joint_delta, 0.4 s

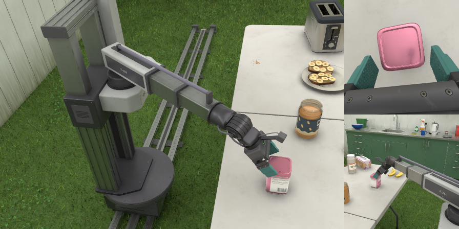R joints 34 135 135 23 -59 -39, 719 -375 865, 62 -1 -79, -2 -100 0, 94. Torso joints 539. Camera 669 -1218 1764, -25 73 -63, 97 24 -10

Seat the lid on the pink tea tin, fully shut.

R560455455606534397501
